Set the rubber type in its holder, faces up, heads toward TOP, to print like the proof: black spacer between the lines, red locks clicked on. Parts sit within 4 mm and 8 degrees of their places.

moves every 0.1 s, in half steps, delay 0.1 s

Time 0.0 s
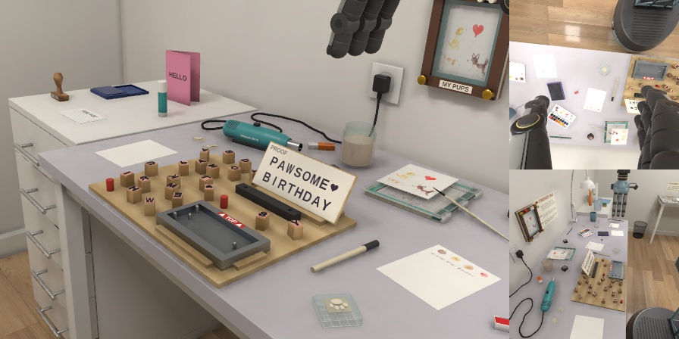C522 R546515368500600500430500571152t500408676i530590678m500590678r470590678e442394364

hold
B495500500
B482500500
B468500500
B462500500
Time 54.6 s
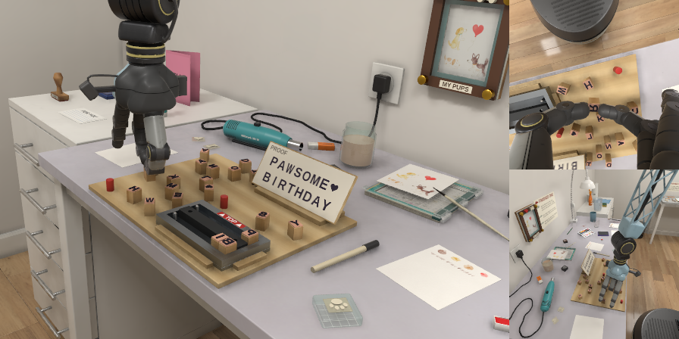C522 R465579442500600501470499595013t500481658i530617663m500516660r470613666e440403402

R570496403500586500500i500495503
R572500402502588500500
R572502400502586500500i500496503
R570504402500584500500
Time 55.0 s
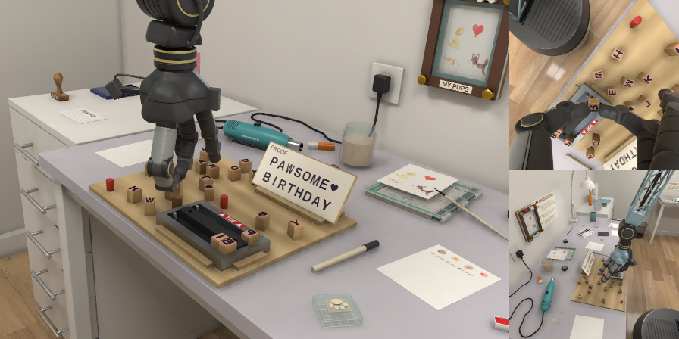C522 R480578420500600502535498594013t500481658i530612667m500516660r470611667e443402392

R564506413500576498500
R550506432500560498500
R533506455498540498500
R516506481498518500500
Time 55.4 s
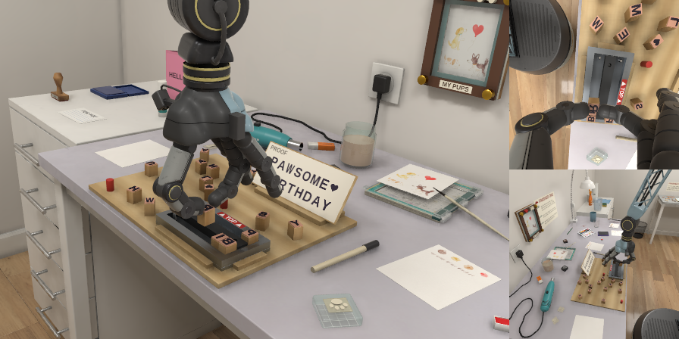C522 R491580405502600502573497568013t500481658i530610668m500516660r470611667e447404387

hold
hold
hold
hold
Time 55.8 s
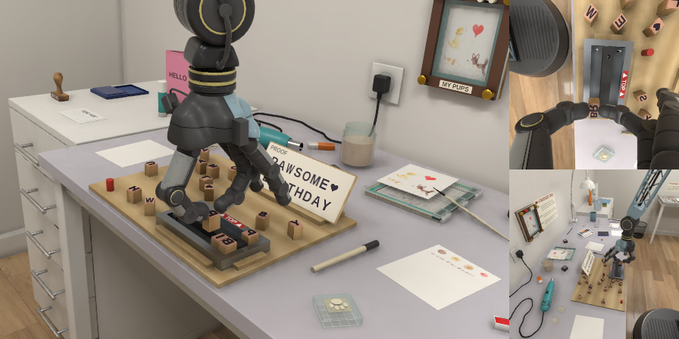C522 R492580404501600501574498567013t500481658i530610668m500516660r470611667e447404387

R500500500500500498500
hold
hold
hold
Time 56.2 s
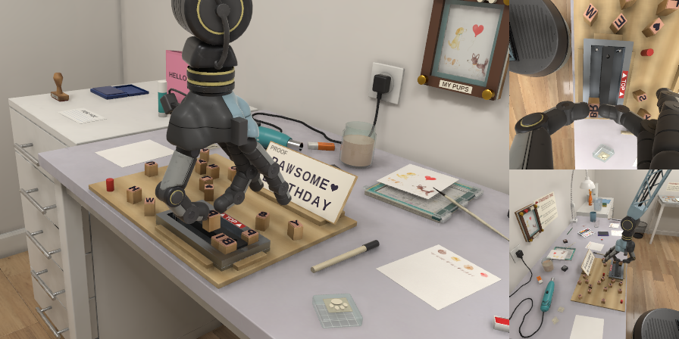C522 R492580404502600502574497567013t500481658i530610668m500516660r470611667e447404387

R500504500
R500508500
R500510500
R500510500
R500510500
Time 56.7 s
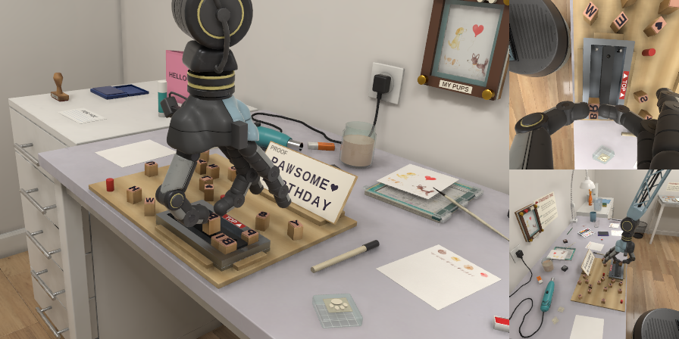C522 R492582404502600502574497567013t500481658i530610668m500516660r470611667e449405388

R500510500
R502508500
R502506500
R502506500
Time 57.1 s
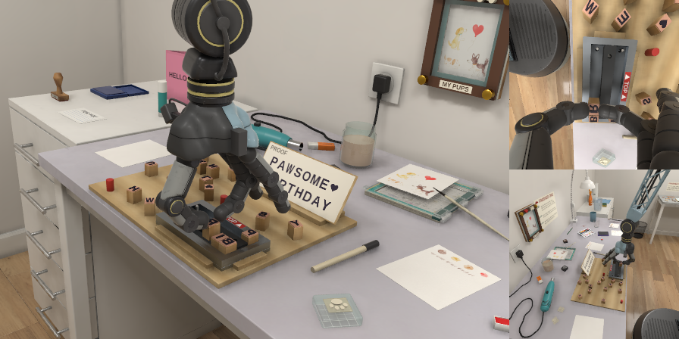C522 R492584404502600502574497567013t500481658i530610668m500516660r470611667e450406388

R502506502
R502506500
R500508498
R501510496
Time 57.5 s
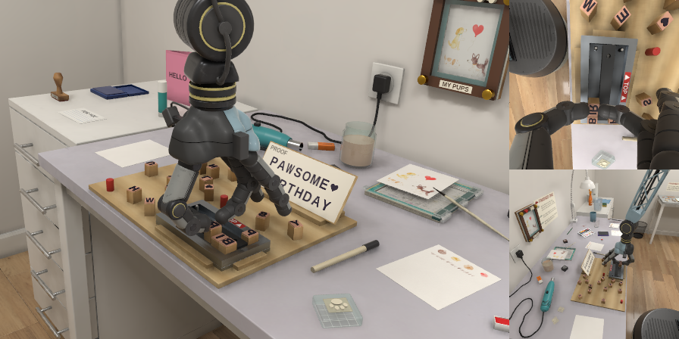C522 R492585405502600502574497567013t500481658i530610668m500516660r470611667e452408389

R500510498
R500508498
R500506500
R500504500
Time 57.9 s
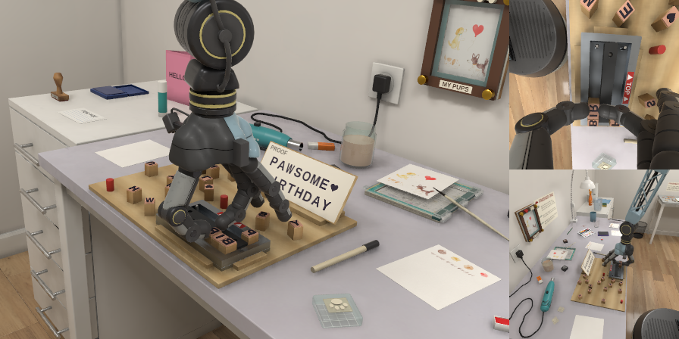C522 R492587404502600502574497567013t500481658i530610668m500516660r470611667e453409389

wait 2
Rt500501500m500498499
Rt500501500m500499500
Rt500499500m500501500
hold
Rt500498500m500502500
Rt500498500m500502500
Ri500505496m500502500r500505497
Ri500509493r500509493
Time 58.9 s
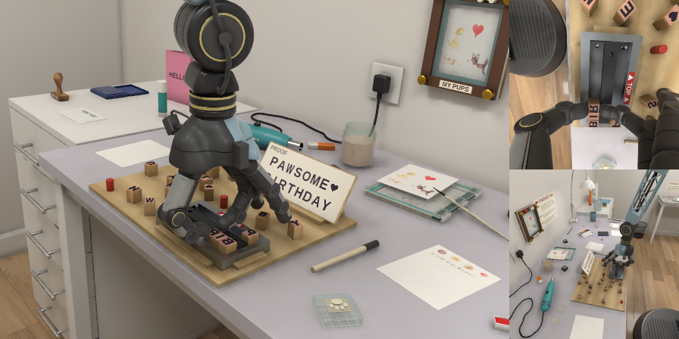C522 R492588404502600502574497567016t500479658i530611668m500519660r470611667e453409389

R500492502498502500500i500511492r500510492
R498474510500506500500i500509493r500508494
R495462527500518500500r500505496
R490462551500536500500i500503498r500503498
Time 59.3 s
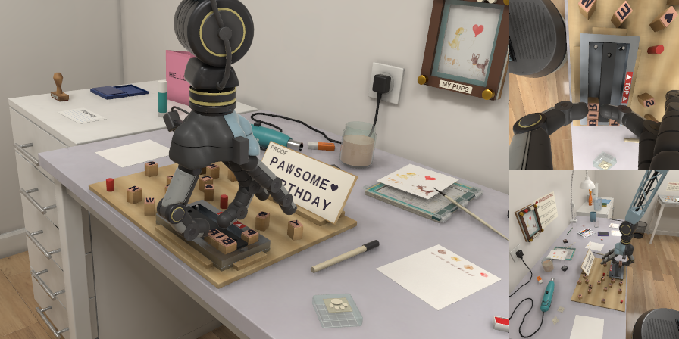C522 R492584406503600501577497564018t500479658i530622659m500519660r470623659e449406391

R488472573500548500500
R486484581500554498500e466494561
R485496579500554498500e477502555
R487500579500554500500i500501499r500502498e482506551
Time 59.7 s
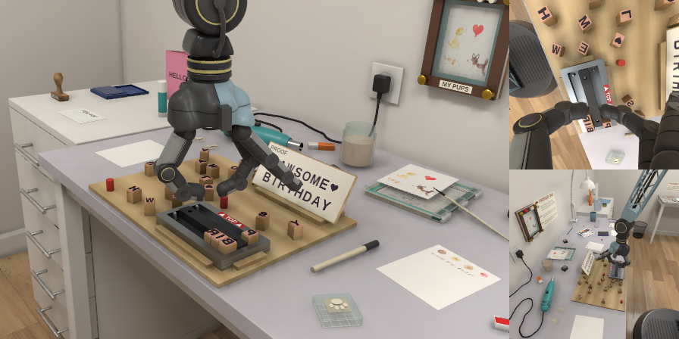C522 R489579423504600500596496527018t500478658i530623658m500519660r470623659e441404404

R486500581500554500500r500502498e484508550
R484500581500554498500e480508553
R486500581502554498500i500502498
R486502583502556498500r500503497
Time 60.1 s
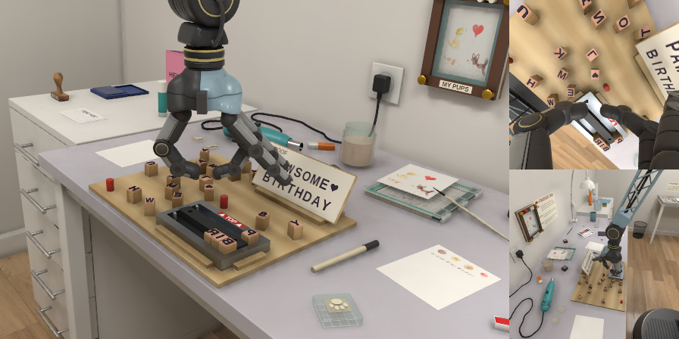C522 R487579438505600499600495492018t500478658i530623659m500519660r470623659e437406416

R486504583500556498500
R484506584500556498500
R485508589500560500500
R484514593500562500500
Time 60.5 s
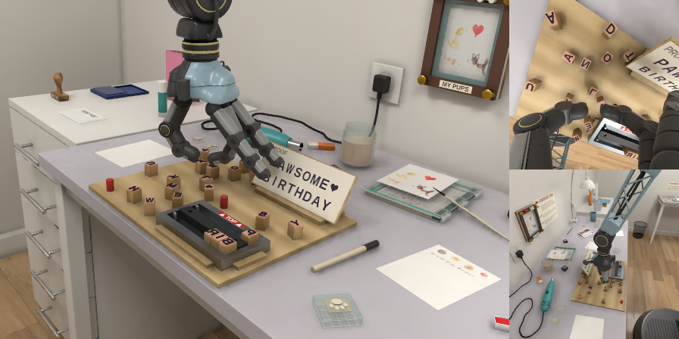C522 R484580457505600497587495450018t500478658i530623659m500519660r470623659e428411433

R486518585498556498500
R489518569498546498500
R492514543500530500500
R499510518
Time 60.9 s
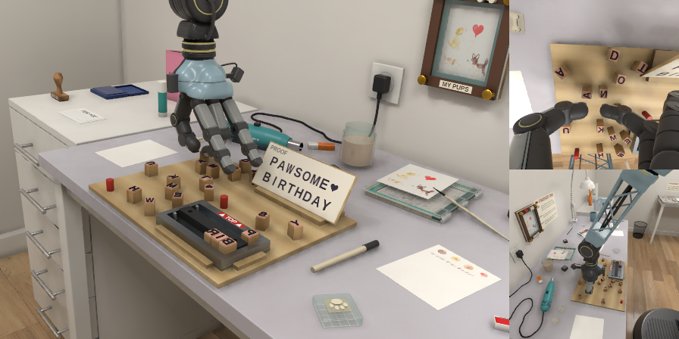C522 R481583474504600494561493421018t500478658i530623659m500519660r470623659e421418447

R500504502502502498500
hold
R500500500500500500500
hold
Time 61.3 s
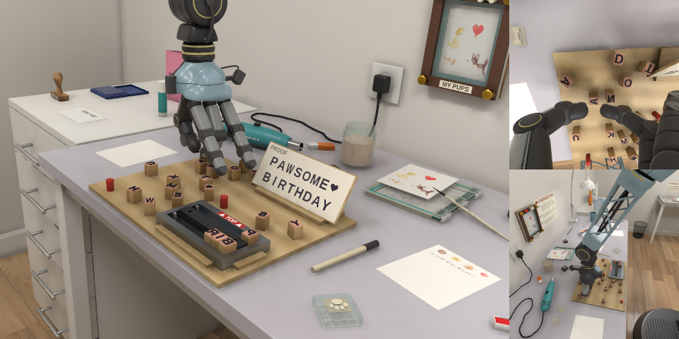C522 R481584475504600495559494419018t500478658i530623659m500519660r470623659e421419447

hold
hold
hold
R500504498
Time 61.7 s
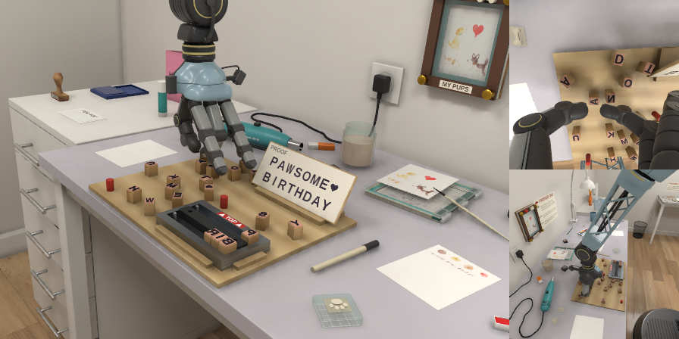C522 R481584475504600495559494419018t500478658i530623659m500519660r470623659e422419448

R502506498
R502508500
R502508500
R500510500
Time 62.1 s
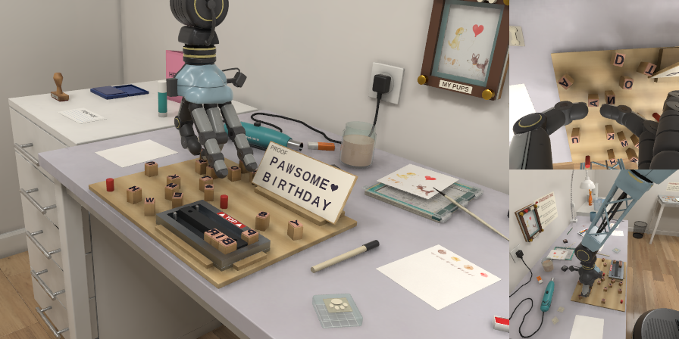C522 R481586475504600495559494419018t500478658i530623659m500519660r470623659e422420448

R500510500
R500510500
R500508500
hold
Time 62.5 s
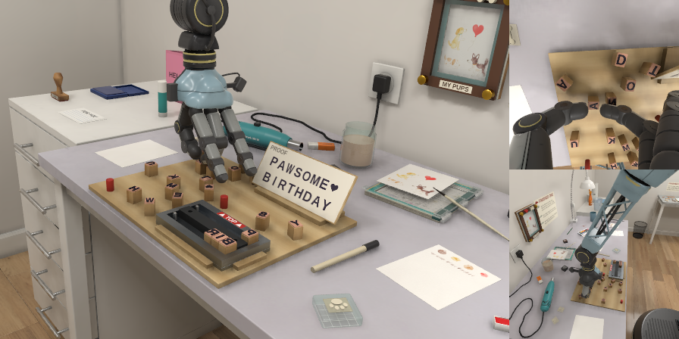C522 R481588475504600495559494419018t500478658i530623659m500519660r470623659e423421449

hold
R500500500t500501500i500502498m500499500r500502498
Rt500504500m500496500
Rt500505500m500495500
Rm500495500
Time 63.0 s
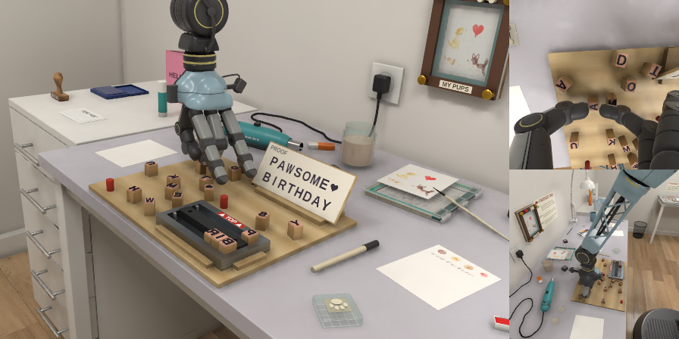C522 R481588475504600495559494419013t500481658i530622660m500517660r470622660e424421449

Rt500499500m500499500
Rt500501499i500501499m500497498r500501499
Ri500498501r500499501
R500488500t500502499i500497502m500496498r500498502
